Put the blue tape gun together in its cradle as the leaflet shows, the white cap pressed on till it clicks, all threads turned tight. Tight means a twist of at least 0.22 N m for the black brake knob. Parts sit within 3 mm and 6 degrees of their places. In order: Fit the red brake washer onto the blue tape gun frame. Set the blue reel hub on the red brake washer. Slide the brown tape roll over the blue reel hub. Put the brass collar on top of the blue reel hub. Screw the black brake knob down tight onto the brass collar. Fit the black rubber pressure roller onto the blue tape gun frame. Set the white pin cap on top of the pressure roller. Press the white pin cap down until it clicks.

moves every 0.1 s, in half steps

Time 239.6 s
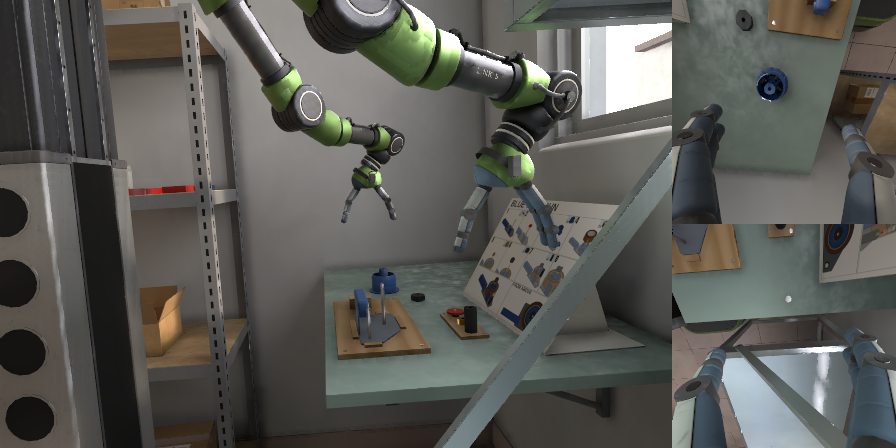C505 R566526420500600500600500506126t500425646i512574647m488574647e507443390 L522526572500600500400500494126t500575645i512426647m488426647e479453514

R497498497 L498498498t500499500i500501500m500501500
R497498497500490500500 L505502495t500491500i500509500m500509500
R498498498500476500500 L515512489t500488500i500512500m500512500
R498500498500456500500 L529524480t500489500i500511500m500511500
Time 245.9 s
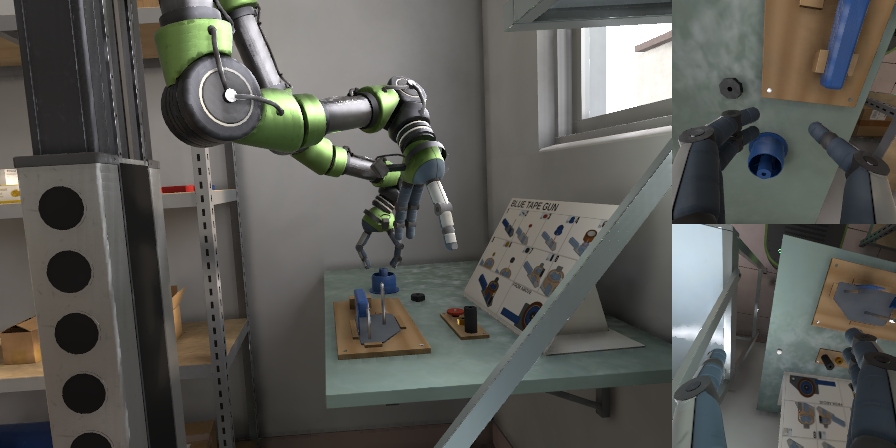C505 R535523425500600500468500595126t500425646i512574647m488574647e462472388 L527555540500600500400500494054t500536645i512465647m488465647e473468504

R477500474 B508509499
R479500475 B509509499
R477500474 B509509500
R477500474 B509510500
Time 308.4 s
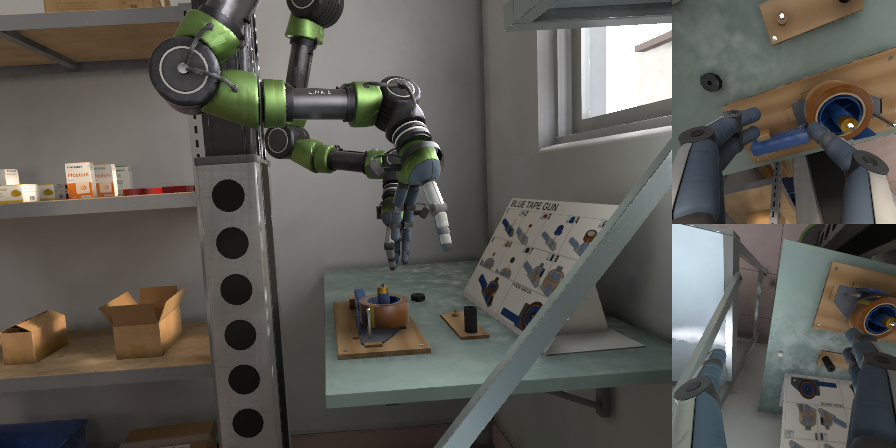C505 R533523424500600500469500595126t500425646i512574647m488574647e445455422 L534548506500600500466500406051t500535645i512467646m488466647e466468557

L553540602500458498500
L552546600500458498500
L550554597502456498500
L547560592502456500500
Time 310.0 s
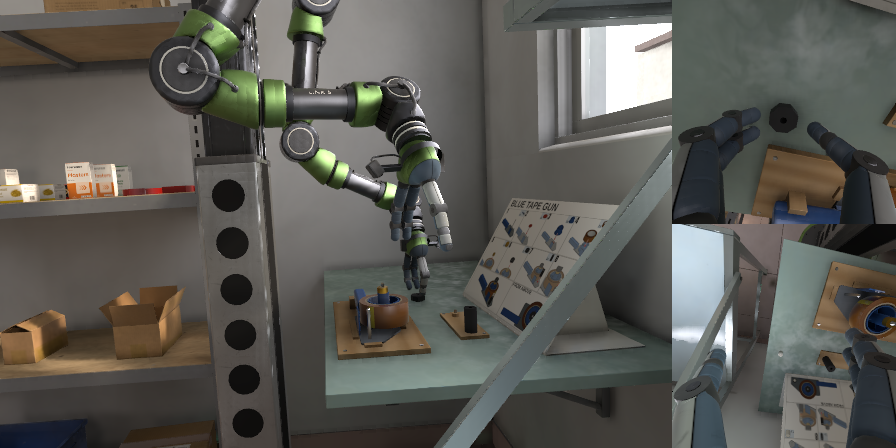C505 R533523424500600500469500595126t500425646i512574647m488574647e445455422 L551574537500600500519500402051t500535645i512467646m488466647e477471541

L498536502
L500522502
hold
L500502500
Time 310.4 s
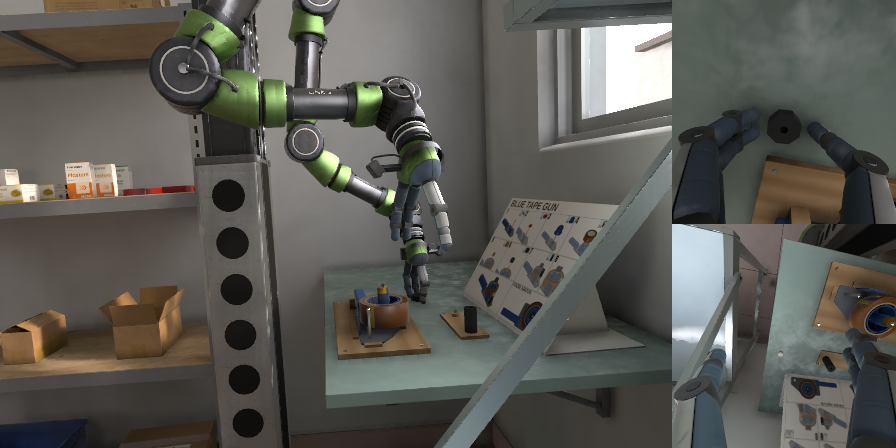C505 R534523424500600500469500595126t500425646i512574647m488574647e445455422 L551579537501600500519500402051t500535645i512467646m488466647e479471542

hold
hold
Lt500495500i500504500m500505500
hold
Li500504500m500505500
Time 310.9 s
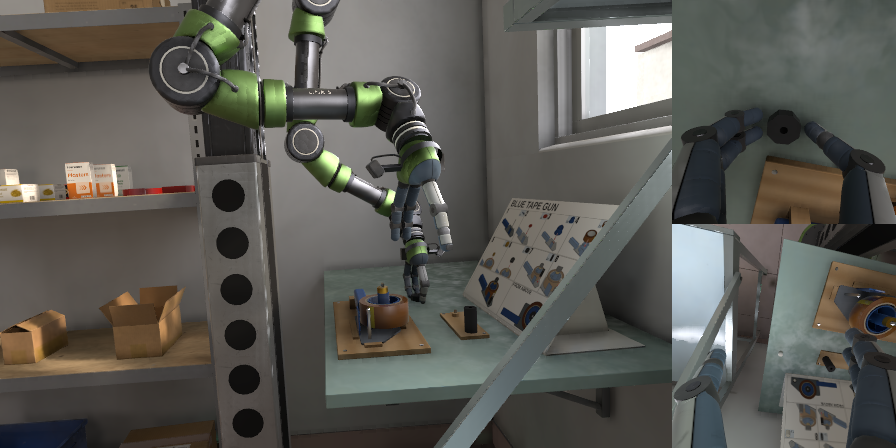C505 R534523424500600500469500595126t500425646i512574647m488574647e445455422 L551579537501600500519500402044t500531645i512469646m488470647e479472542

Lt500495500i500504500m500505500
Li500504500m500505500
Lt500496500i500504500m500505500
Lt500496500i500504500m500505500
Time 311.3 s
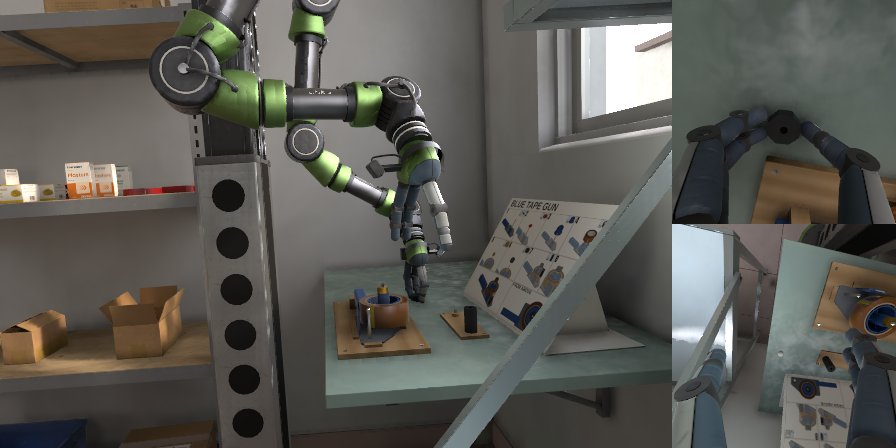C505 R534523424500600500469500595126t500425646i512574647m488574647e445455422 L551579537501600500519500402035t500526645i512474646m488475647e479471542

Lt500496500i500504500m500505500
Lt500496500i500504500m500505500
Lt500501500i500504500m500500499
Lt500499500i500499500m500502499
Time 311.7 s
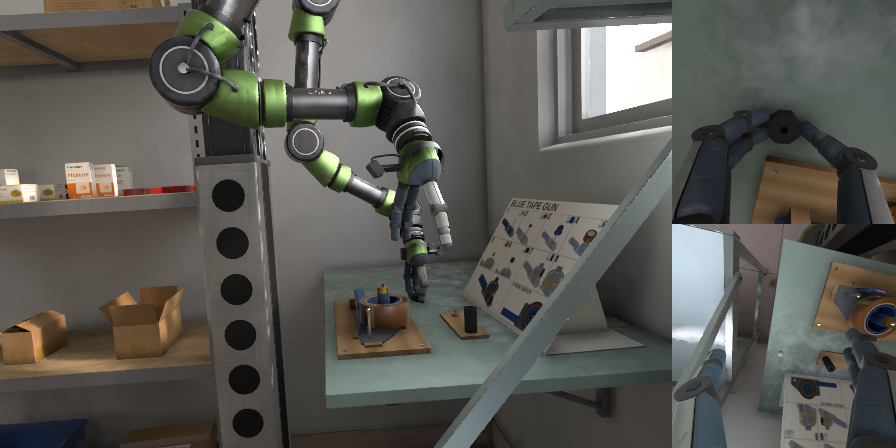C505 R534523424500600500469500595126t500425646i512574647m488574647e445455422 L551579537501600500519500402032t500526646i512477646m488477647e479471542

Lt500495499i500502500m500505499
Lt500490497i500504498m500507498
Li500505499
R492494508 L502490498500498500500i500506498m500507498
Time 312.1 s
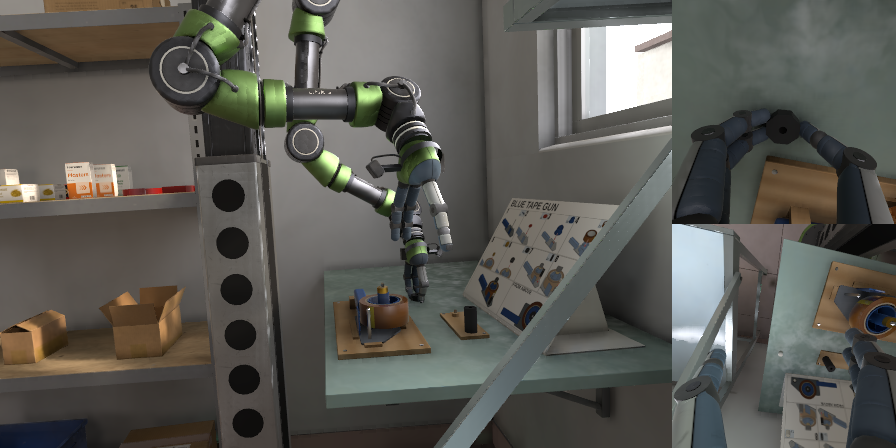C505 R534523424500600500469500595126t500425646i512574647m488574647e445455422 L551579537501600500519500402029t500523645i512477646m488477647e479471542

R480484526 L507470497500492500500m500508498
R466480544 L522448495500482500500
R452482557 L541430489500470500500i500506499
R454496551 L561420483500462500500
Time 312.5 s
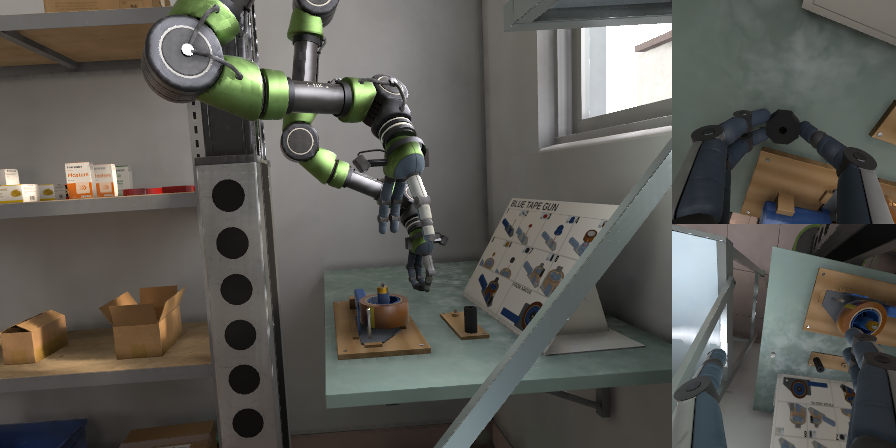C505 R528520431501600500469500595126t500425646i512574647m488574647e448453407 L555570536501600500530500405029t500523645i512477646m488477647e476471542

R465514537 L573418477500458502500
R481522522 L581422477500456502500
R493516513 L585424476498456500500
L585428478498456500500
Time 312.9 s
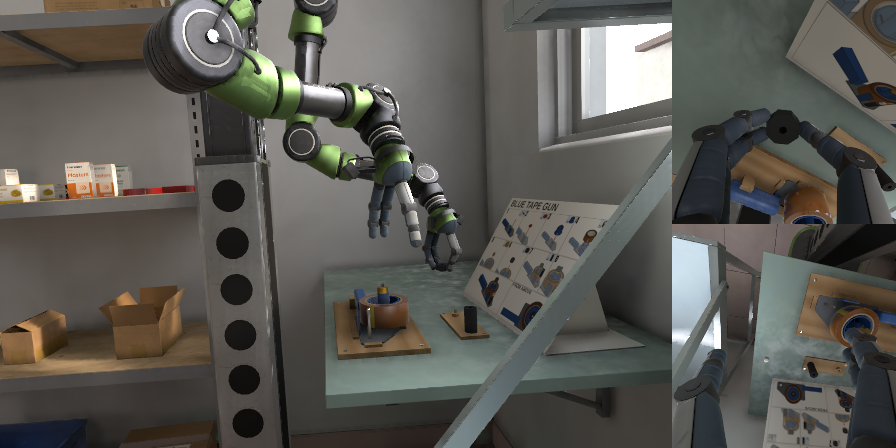C505 R524523435500600500469500595126t500425646i512574647m488574647e456452395 L569556532500600500554500416029t500523645i512477646m488477647e478471544

L583432478498458500500
L570442479500464500500
R498500500 L553458483500474498500
L533474489500484498500
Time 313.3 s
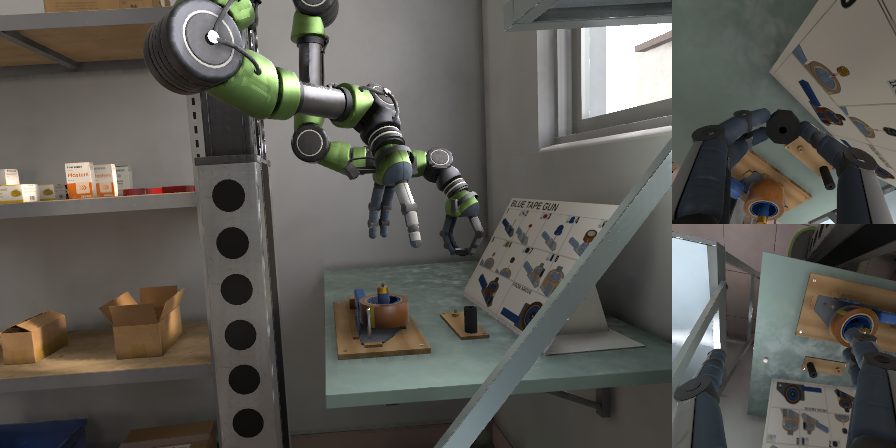C505 R524523435500600500469500595126t500425646i512574647m488574647e456453395 L581547528500600500570500428029t500523645i512477646m488477647e484472545

L520484494
L508492500500496500500
hold
hold
hold
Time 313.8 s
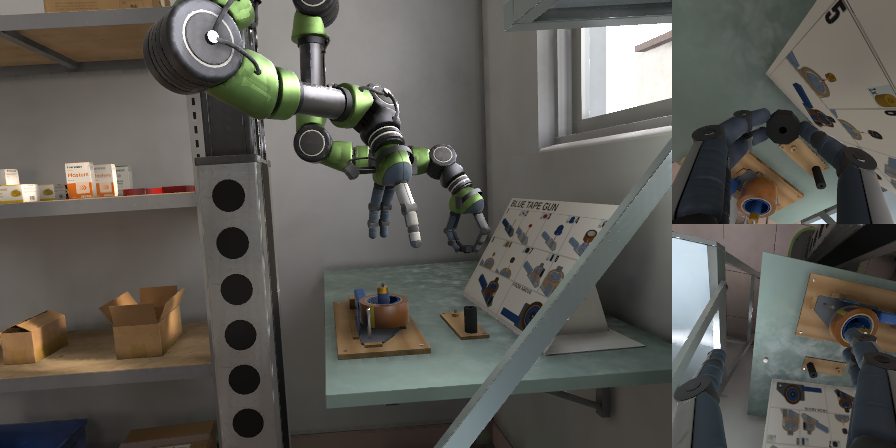C505 R524523435500600500469500595126t500425646i512574647m488574647e456453395 L583546528500600500571500430029t500523645i512477646m488477647e486472545

hold
hold
R500500502
hold
hold
R500500502
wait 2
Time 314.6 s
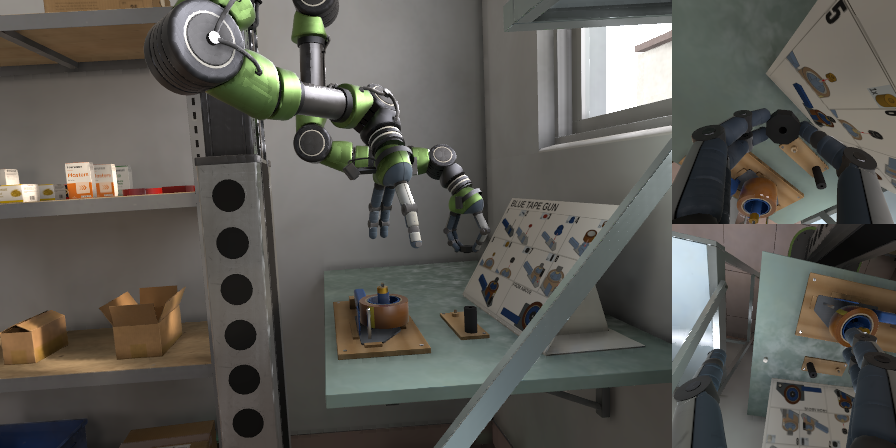C505 R524523435500600500469500595126t500425646i512574647m488574647e456453395 L583546528500600500571500430029t500523645i512477646m488477647e486472545

B498499500
B491496500
B481491500
L495496497 B471486499
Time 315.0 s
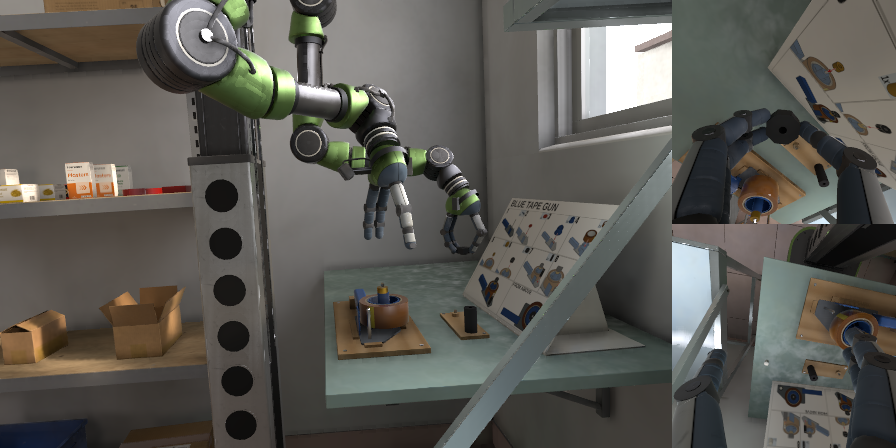C505 R521523433500600500469500595126t500425646i512574647m488574647e453453393 L579546526500600500571500430029t500523645i512477646m488477647e482472543

B462482499
B454478499
B447476499
B443474499
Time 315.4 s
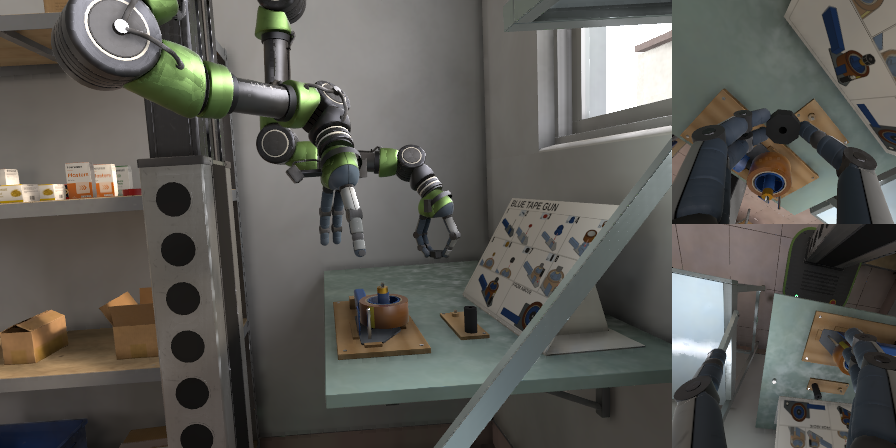C505 R499523422500600500469500595126t500425646i512574647m488574647e434452382 L557545514500600500571500430029t500523645i512477646m488477647e463472533

B441472499
B440471499
B440472498
B442473498
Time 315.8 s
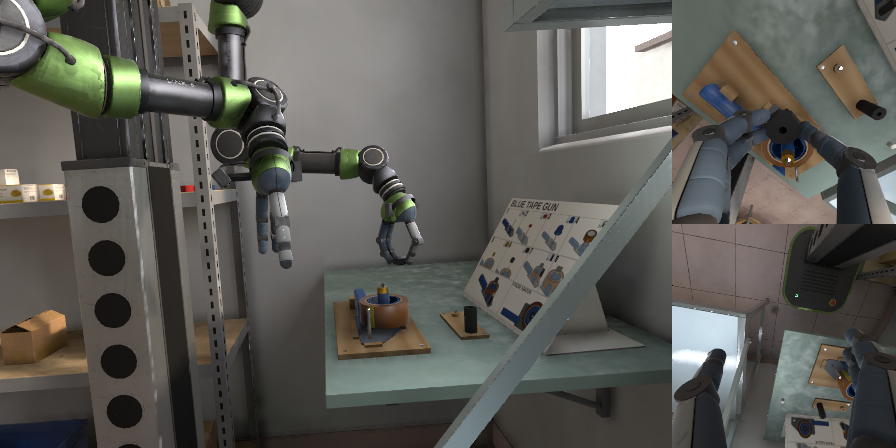C505 R473523408500600500470500595126t500425646i512574647m488574647e408453370 L532546500500600500571500429029t500523645i512477646m488477647e438472519

B446475499
B452477500
B459480499
B467484499
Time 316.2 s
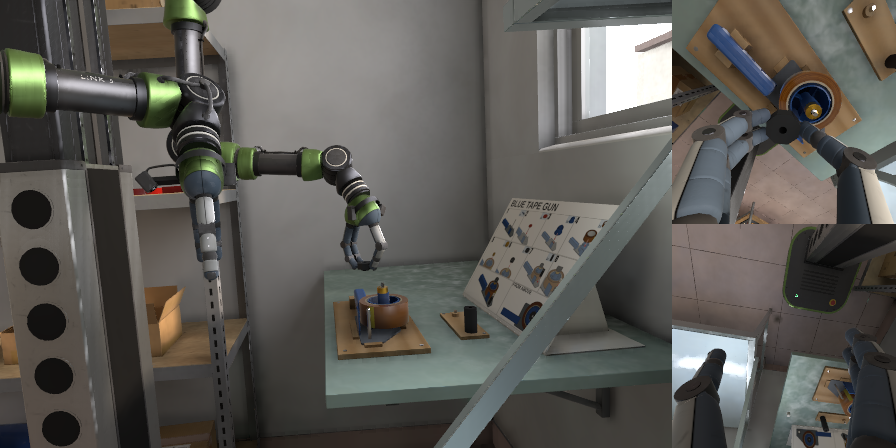C505 R452523397500600500470500595126t500425646i512574647m488574647e387453359 L512545489501600500571500429029t500523645i512477646m488477647e418472508

Lt500493499i500507498 B476489499
B486494500
hold
Lt500493498i500506498m500506499
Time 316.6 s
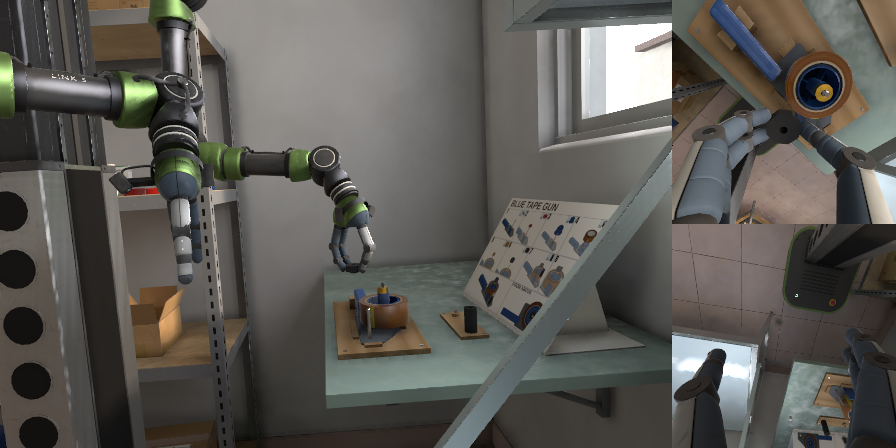C505 R447523395500600500470500595126t500425646i512574647m488574647e380453355 L507545486500600501571500429029t500524646i512478646m488478646e411472505

hold
hold
hold
hold
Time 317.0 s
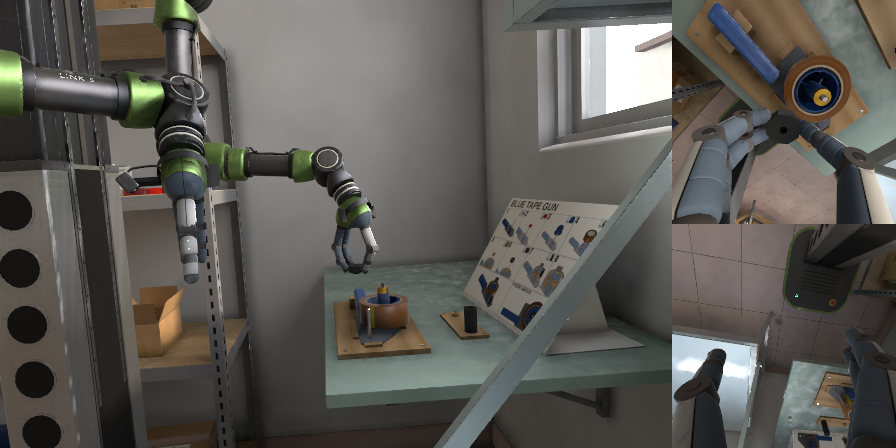C505 R449523396500600500470500595126t500425646i512574647m488574647e380453355 L508546487500600500571500429029t500524645i512477646m488477647e411472505

L507494495500494500500
L522490493500486500500
L541488489500476500500
L555490484500468500500
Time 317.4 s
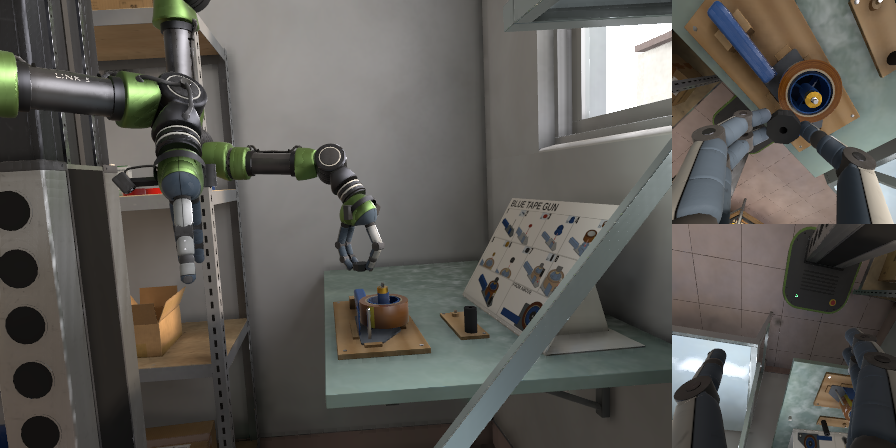C505 R448523395500600500470500595126t500425646i512574647m488574647e380453355 L512544485500600500577500436029t500524645i512477646m488477647e414472505

L557502482500466500500
L551512483498466498500
L531520489500474498500
L516518493500482498500
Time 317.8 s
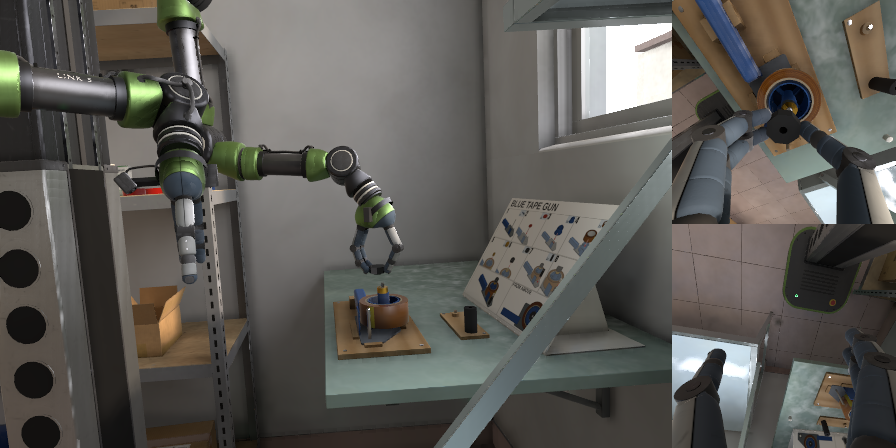C505 R449523395500600500470500595126t500425646i512574647m488574647e380453355 L520547482500600500587500451029t500524645i512477646m488477647e421473504

L505514497500490500500
L500510500500494500500
L498506502500496500500
hold
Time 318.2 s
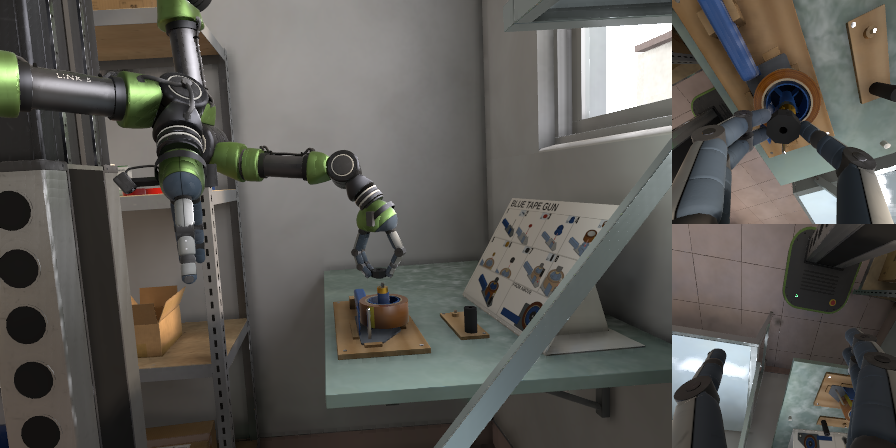C505 R448523395500600500470500595126t500425646i512574647m488574647e380453355 L521548482500600500589500455029t500524645i512477646m488477647e422473504

hold
hold
L505502503498500500500
L511506505
L511510505
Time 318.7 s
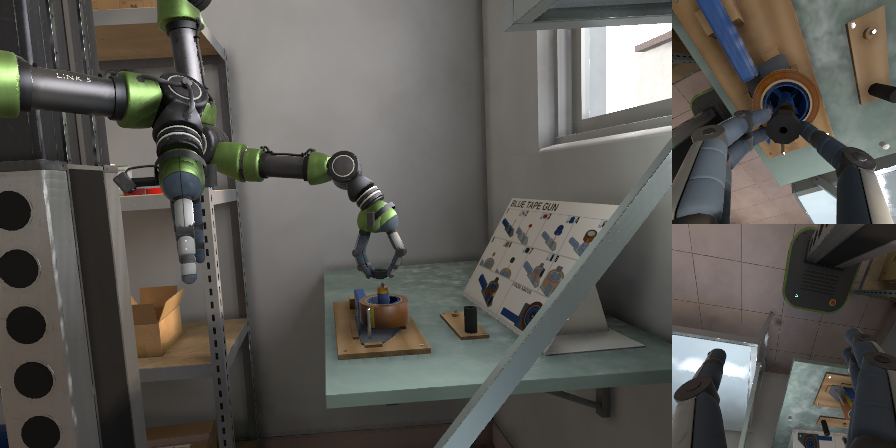C505 R448523395500600500470500595126t500425646i512574647m488574647e380453355 L521549482500600500589500455029t500524645i512477646m488477647e423473504

L506514501
L502518500
L498520500
hold
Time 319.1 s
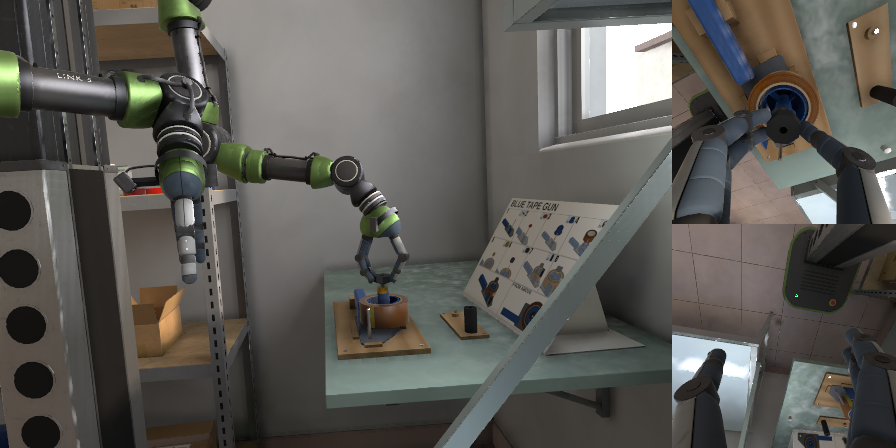C505 R448523395500600500470500595126t500425646i512574647m488574647e380453355 L522552483500600499589500455029t500524645i512477646m488477647e425472503

L498506502
hold
hold
Lt500490497i500508498m500509498
L498502500500506500500t500481493i500514495m500516495
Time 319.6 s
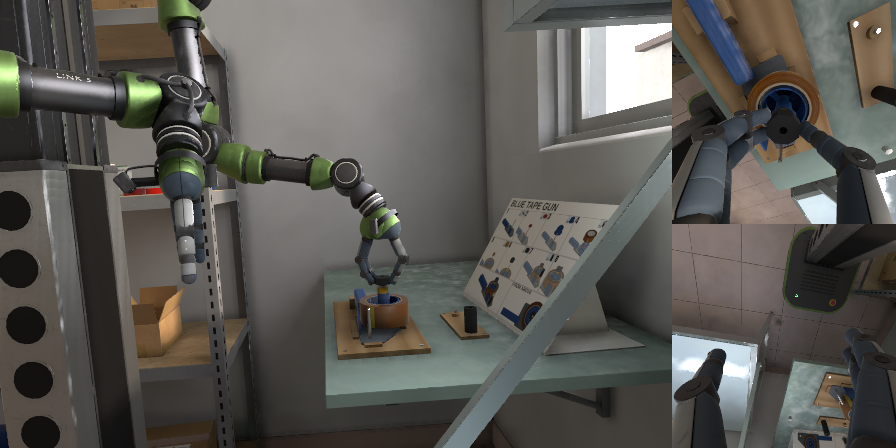C505 R448523395500600500470500595126t500425646i512574647m488574647e380453355 L522552483500600500589500455028t500523645i512478646m488478647e425472503

L498502502502536500500t500473488i500521492m500523492
L498502502500572500500i500521492
L498502502500602500500t500473488m500522492
L498502500498620498500
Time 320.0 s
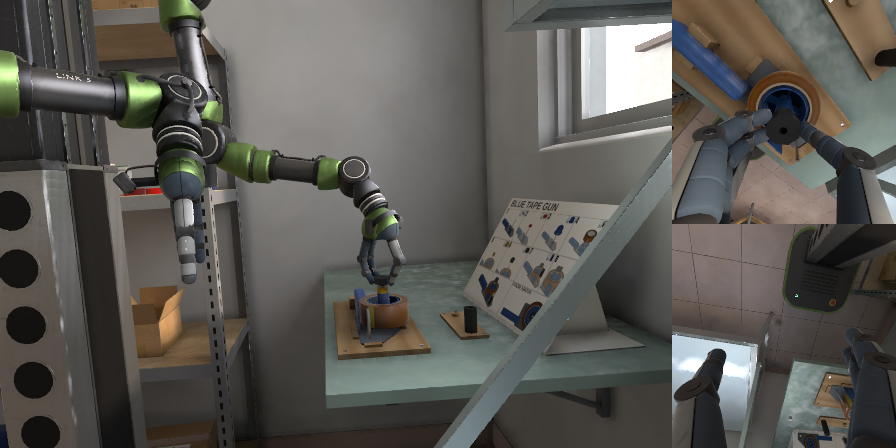C505 R448523395500600500470500595126t500425646i512574647m488574647e380453355 L522553483500600501563501422026t500522645i512479645m488479647e428472503

L498500500498628498500
L498500500498632500500
L498500502498634500500
L498500502500634502500
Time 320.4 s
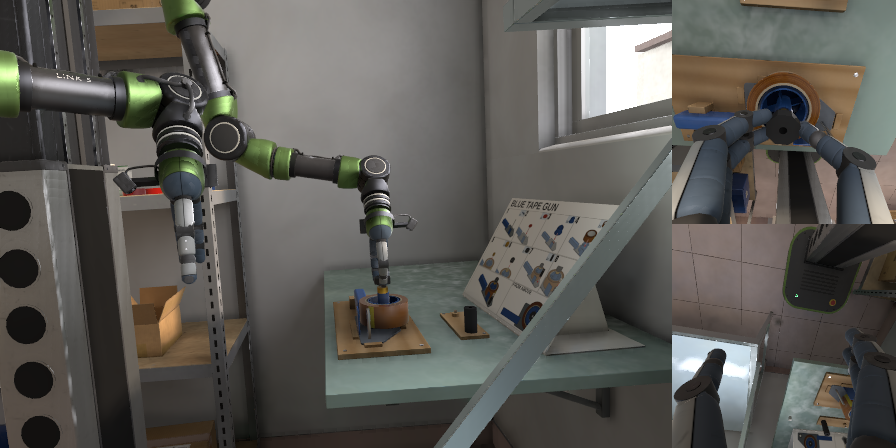C505 R448523395500600500470500595126t500425646i512574647m488574647e380453355 L522553482501600500490501400026t500522645i512479645m488479647e440470503

L498500502500634502500
L498500502500634502500
L498500502500634502500
L498500502500632502500
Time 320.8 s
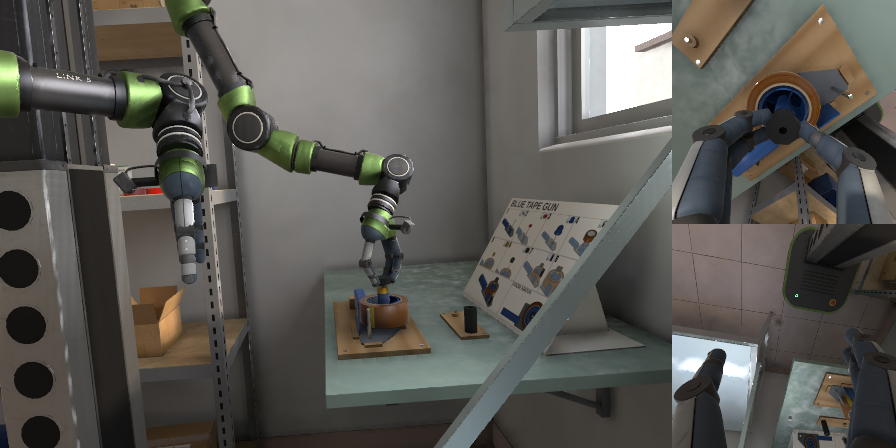C505 R448523395500600500470500595126t500425646i512574647m488574647e380453355 L522553483501600500422501437026t500522645i512479645m488479647e454466502

L498500502500632502500
L498500502502632502500
L498500502502634500500
L498500502502634500500
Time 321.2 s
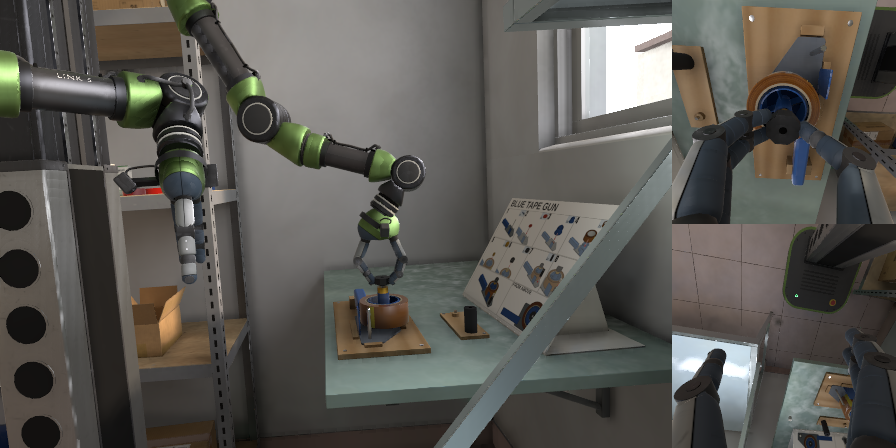C505 R449523395500600500470500595126t500425646i512574647m488574647e380453355 L522553483501600500401501511026t500522645i512479645m488479647e461462497

L500500502502634500500
L500500502502634500500
L500500502502632500500
L500500502502632500500
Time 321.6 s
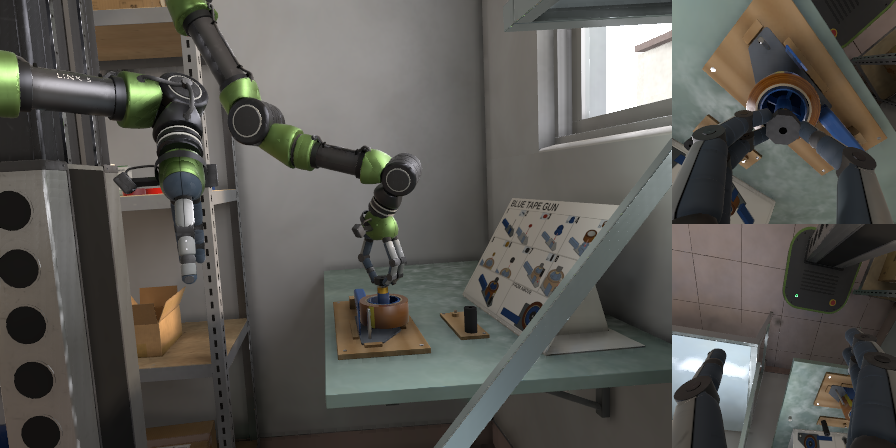C505 R448523395500600500470500595126t500425646i512574647m488574647e380453355 L522553483500600499438501578026t500522645i512479645m488479647e458463493

L500500502502634498500
L500500502502634498500
L500500502502634498500
L500500502502634498500
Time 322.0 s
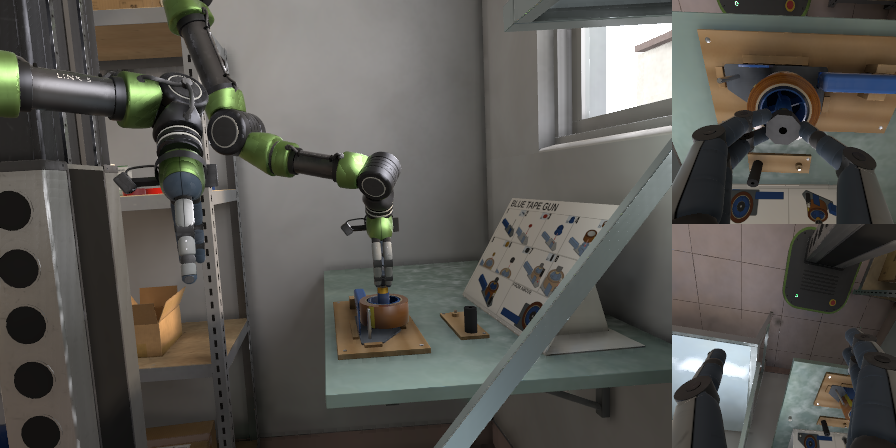C505 R448523395500600500470500595126t500425646i512574647m488574647e380453355 L522553483500600499512501599026t500522645i512479645m488479647e446468494

L500500500500634498500
L500500500500634498500
L498500500500634498500
L498502500501634496500
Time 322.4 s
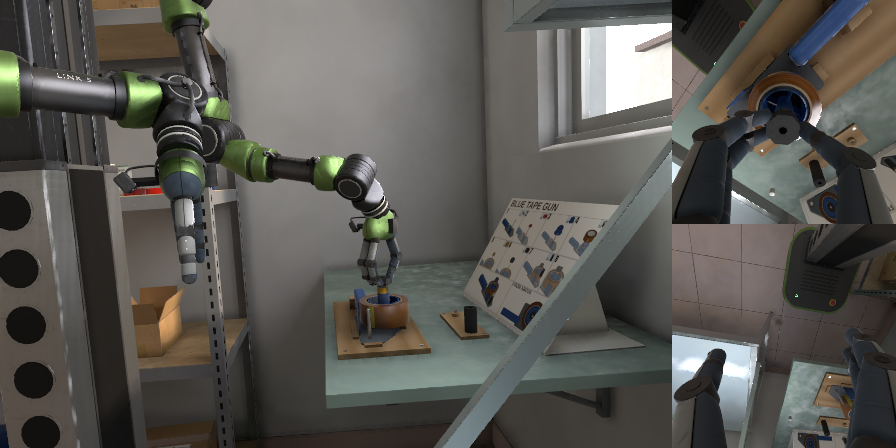C505 R448523395500600500470500595126t500425646i512574647m488574647e380453355 L522553483499600500579501561026t500522645i512479645m488479647e433471499

L498502500501626496500
L498502502499614496500
L500500502498602498500
L500500502499570496500
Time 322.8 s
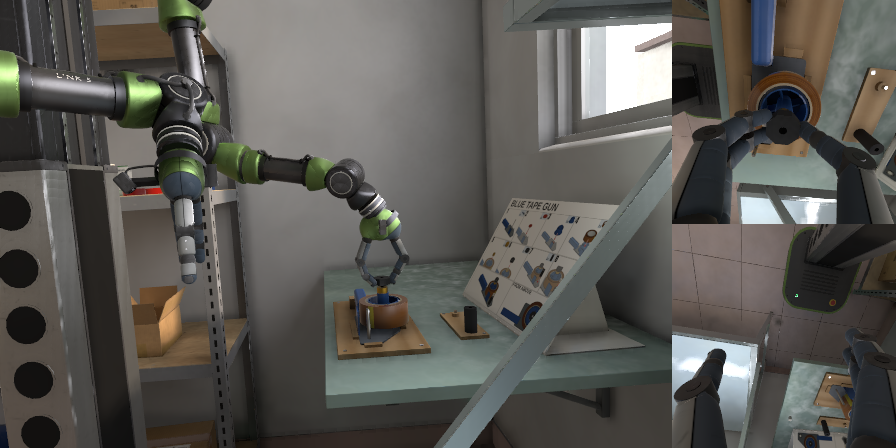C505 R448523395500600500470500595126t500425646i512574647m488574647e380453355 L522553483499600500600501498026t500522645i512479645m488479647e425472503

L500500502499538496500
hold
hold
hold
hold
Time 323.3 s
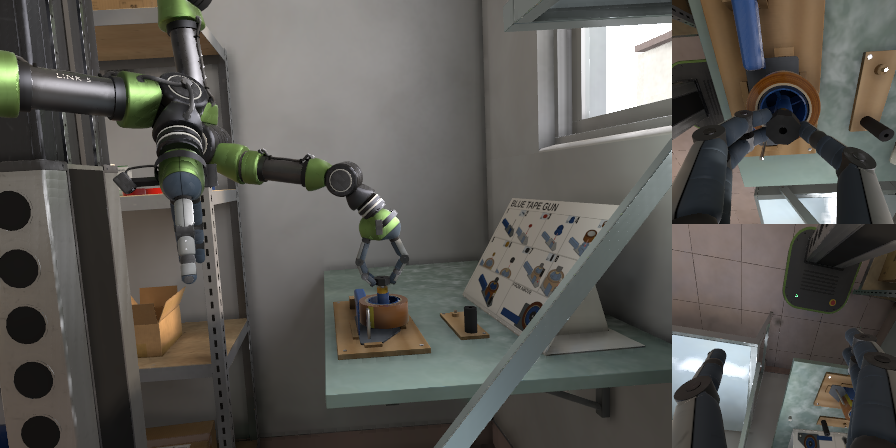C505 R448523395500600500470500595126t500425646i512574647m488574647e380453355 L522553483500600500599500488026t500522645i512479645m488479647e424472503

L500500502500498500500t500485495i500512497m500513496
L500500502500496500500t500499500i500501500m500501500
L500500502500494500500t500501500i500499500m500499500
L500502500500494498500t500502500i500498500m500498500
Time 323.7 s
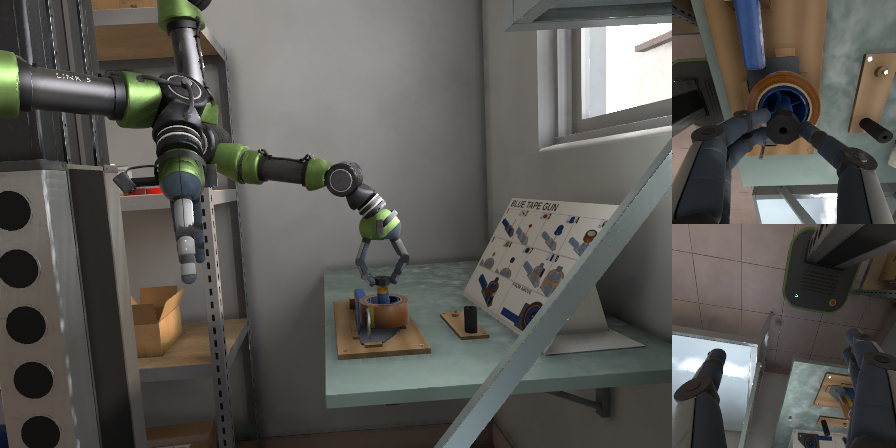C505 R448523395500600500470500595126t500425646i512574647m488574647e380453355 L522553483500600500600500491030t500524645i512477646m488477647e424472503

L500502500500494498500t500503500i500497500m500497500
L500502500500488500500t500505500i500494500m500493500
L498500502500462500500t500506500i500493500m500493499
L498498502500432500500t500504500i500496500m500495499
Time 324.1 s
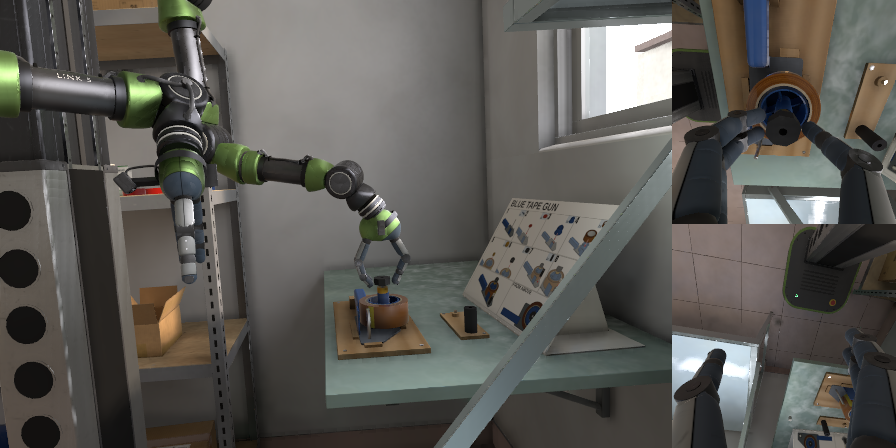C505 R448523395500600500470500595126t500425646i512574647m488574647e380453355 L522553483500600500600500504042t500530645i512471646m488470646e424472503

L498498502500406500500m500499500
L500498500500388500500
L502498500500378498500
L504498501500372498500
